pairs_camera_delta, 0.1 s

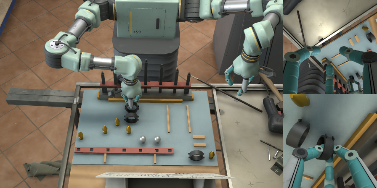R -44 41 1419, 0 64 77, 1 -77 64, 2, tips 0 -13 145, 5 1 147, -8 3 147. L 368 -30 1209, -1 64 77, -8 77 -64, 46, tips 0 31 147, 27 -16 147, -26 -16 146. Base. Camera 1186, 0 -64 -77

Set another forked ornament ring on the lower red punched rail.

R: position x=+0 y=-6 z=-9 grip=-2 thumb thumb_x=+0 thumb_y=+1 thumb_z=-1 index index_x=-5 index_y=-2 index_z=-2 middle middle_x=+4 middle_y=-1 middle_z=-2 | L: position x=+0 y=+0 z=+0 grip=+1 thumb thumb_x=+0 thumb_y=+0 thumb_z=+0 index index_x=+0 index_y=+0 index_z=-1 middle middle_x=+0 middle_y=+0 middle_z=+0 | base forward=+0 left=+0 turn_left=+0.0
